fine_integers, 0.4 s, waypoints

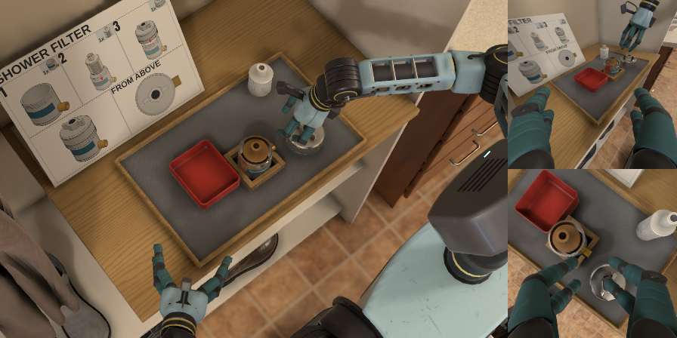R 503 -128 134, 28 21 -94, 61 -79 0, 40, tips 18 -27 130, 19 30 130, -19 25 130, -19 -25 130. L 378 236 176, 65 -66 -38, -73 -68 -7, 112, tips 19 66 131, 19 -66 131, -19 -66 131, -19 66 131. Base. Camera 57 440 1400, 29 -31 -90, -63 -77 6
50327,-12798,13376,-28224,-9638,-5079,4044,1849,-2664,12992,1857,3000,13017,-1857,2545,12995,-1857,-2482,12984,37813,23596,17578,21110,-9894,14585,11170,1856,6612,13103,1857,-6615,13100,-1857,-6615,13100,-1857,6616,13100,0,0,0

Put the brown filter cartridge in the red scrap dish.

51356,-6020,14814,-22543,-12163,-10044,4154,1849,-2889,13075,1857,2873,13071,-1857,2886,13097,-1857,-2942,13087,37822,23586,17576,21133,-9907,14574,11170,1856,6612,13103,1857,-6616,13100,-1857,-6616,13100,-1857,6616,13100,16,-19,-4
